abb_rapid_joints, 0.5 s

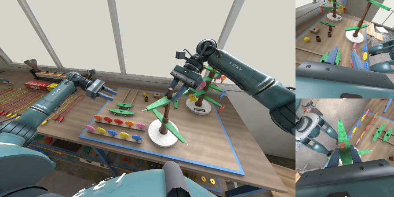R joints 84 21 -67 76 -59 98 -73, 440 -8 278, -47 48 -74, 71 71 1, 33. L joints 39 54 -24 75 -60 89 -77, 499 300 185, 9 -89 -45, -99 -10 0, 42. Torso joints 391. Base. Camera 113 18 529, 75 16 -64, 21 -98 0
T_ROB_R: MoveAbsJ [83.6,20.7,-67.0,75.6,-58.9,98.5,-72.9], vmax, fine, tool0;
T_ROB_R: g_MoveTo 33.1;
T_ROB_L: MoveAbsJ [39.3,54.0,-24.2,75.2,-59.9,88.6,-76.9], vmax, fine, tool0;
T_ROB_L: g_MoveTo 41.6;
Set_torso [390.9];
Set_base [0.0,0.0,0.0];

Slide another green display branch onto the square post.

T_ROB_R: MoveAbsJ [74.7,22.1,-70.4,77.2,-65.1,92.5,-79.1], vmax, fine, tool0;
T_ROB_R: g_MoveTo 0.0;
T_ROB_L: MoveAbsJ [39.2,54.1,-24.2,75.2,-59.9,88.6,-76.9], vmax, fine, tool0;
Set_base [0.0,0.1,0.0];
